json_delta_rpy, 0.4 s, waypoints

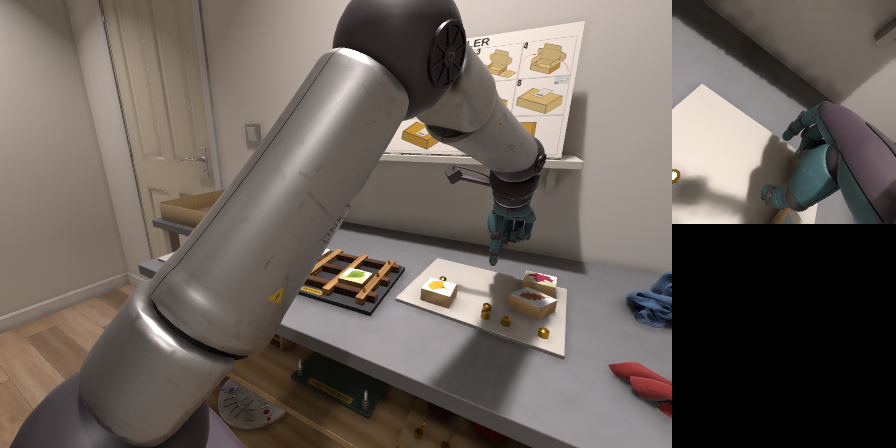R 719 -79 903, -1 1 -100, 99 11 -1, 40, tips 15 9 125, 15 84 126, 7 43 74, -10 40 66, -22 39 60. Base. Camera 46 -220 1153, 71 64 -30, 67 -75 -1

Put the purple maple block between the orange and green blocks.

{"arm": {"position": {"x": 35.7, "y": -79.9, "z": -13.1}, "rotation": {"roll": -0.4, "pitch": -0.4, "yaw": -1.4}, "thumb": {"thumb_x": -0.1, "thumb_y": 0.0, "thumb_z": 0.0}, "index": {"index_x": 0.0, "index_y": 0.7, "index_z": 0.1}, "middle": {"middle_x": 0.0, "middle_y": 0.0, "middle_z": 0.1}, "ring": {"ring_x": 0.0, "ring_y": 0.1, "ring_z": -0.1}, "little": {"little_x": 0.2, "little_y": -0.1, "little_z": 0.0}}, "base": {"forward": -0.1, "left": 0.1, "turn_left": 0.0}}
